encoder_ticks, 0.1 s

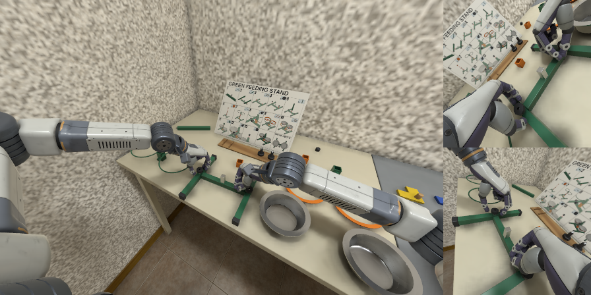R joints 69 31 -77 113 55 -60 59, 486 44 889, -16 30 -94, 87 49 1, 0, tips 15 40 124, 24 50 125, 6 48 123, -10 41 61, -21 40 55. L joints 109 60 -122 113 80 -38 21, 530 214 893, -1 1 -100, -80 60 2, 37, tips 15 -21 124, 24 -73 125, 6 -73 125, -10 -40 66, -21 -39 59. Torso joints 630. Base. Head 14 39. Camera 132 21 1353, 76 19 -62, 24 -97 0
2833,2405,1167,3333,2676,1362,2725,0,15,40,124,24,50,125,6,48,123,-10,41,61,-21,40,55,3293,2727,665,3338,2962,1613,2291,37,15,-21,124,24,-73,125,6,-73,125,-10,-40,66,-21,-39,59,630,0,0,2048,2208,2488

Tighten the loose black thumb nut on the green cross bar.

2826,2406,1163,3330,2675,1365,2723,0,16,44,123,23,48,124,6,49,125,-10,41,61,-21,40,56,3199,2730,782,3390,2739,1466,2636,37,15,-21,124,24,-74,126,6,-73,125,-10,-40,65,-22,-40,58,629,0,0,2048,2208,2488
